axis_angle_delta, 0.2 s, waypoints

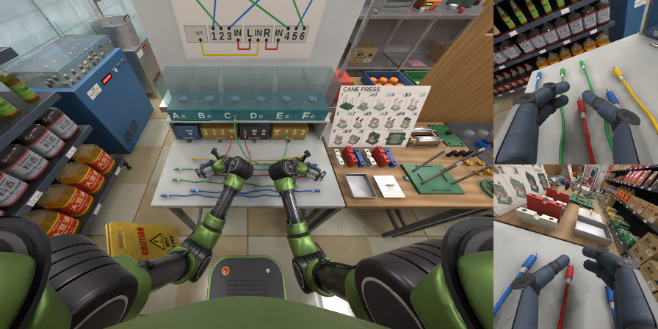R 507 -335 866, -3 -94 -34, -92 -11 38, 19, tips 0 -18 144, 12 18 146, -12 18 146. L 522 212 867, 3 91 -41, 91 -19 -37, 19, tips 0 18 145, 12 -17 146, -12 -18 146. Base. Head 0 55. Camera 105 -1 1503, 57 0 -82, 0 -100 0

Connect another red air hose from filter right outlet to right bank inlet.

right position: 0.0 0.5 -1.9; rotation: 0.07 -0.07 -0.99 0.5; gripper: 0.6; thumb: 0.0 1.0 -0.4; index: 0.0 -0.8 -0.2; middle: 0.0 -0.8 -0.2
left position: 0.1 -0.5 -1.9; rotation: -0.38 -0.36 -0.85 0.1; gripper: 0.5; thumb: 0.0 -1.0 -0.4; index: 0.0 0.9 -0.3; middle: 0.0 0.9 -0.3
